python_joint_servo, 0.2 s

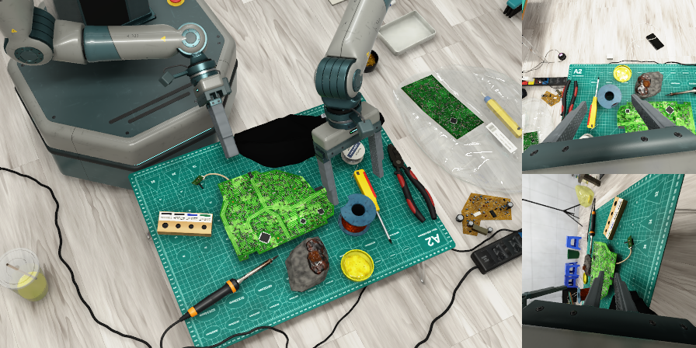R joints -2 -1 -62 90 -61 -73 -10, 445 63 339, 86 -13 -50, -50 7 -86, 23. L joints 50 36 -73 93 36 -70 -120, 682 220 414, 42 1 -91, 3 -100 0, 105. Torso joints 418. Base. Camera 1090 -295 1584, -40 27 -88, 53 85 2
right.servo_j([-0.043, -0.019, -1.083, 1.566, -1.070, -1.273, -0.167])
right.gripper.move(0.023)
left.servo_j([0.868, 0.634, -1.273, 1.628, 0.629, -1.227, -2.087])
left.gripper.move(0.105)
torso.move(0.418)
base.move(0.000, 0.000, 0.000)

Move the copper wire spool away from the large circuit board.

right.servo_j([-0.043, -0.019, -1.083, 1.586, -1.064, -1.282, -0.185])
left.servo_j([0.876, 0.638, -1.273, 1.641, 0.636, -1.240, -2.084])
torso.move(0.400)
